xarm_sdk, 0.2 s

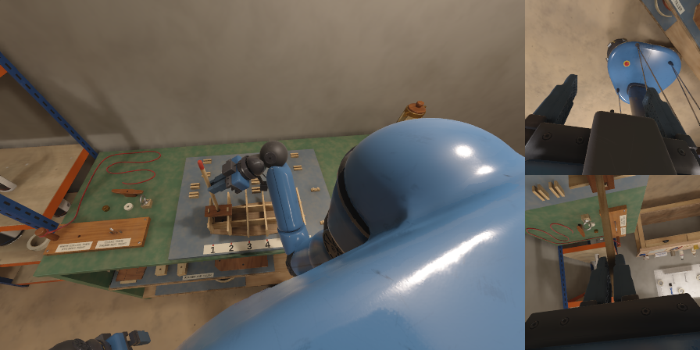R 456 -140 1160, 44 69 -57, -84 54 -1, 11. L 271 281 954, 0 0 -100, 0 -100 0, 94. Base. Head -38 53. Camera 89 -46 1682, 47 -37 -80, -62 -79 0
right.set_servo_cartesian([456.5, -140.2, 1160.0, -179.1, 55.1, -121.6])
right.set_gripper_position(96)
left.set_servo_cartesian([271.2, 281.0, 953.7, 180.0, 0.0, 0.0])
left.set_gripper_position(850)
base.move(0.0, 0.0, 0.0)
head.move(-38.0, 52.9)

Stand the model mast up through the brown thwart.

right.set_servo_cartesian([456.4, -140.6, 1154.2, -179.1, 55.1, -121.7])
right.set_gripper_position(1)
left.set_servo_cartesian([271.3, 281.1, 953.7, 180.0, -0.1, 0.0])
base.move(0.1, 0.1, 0.0)
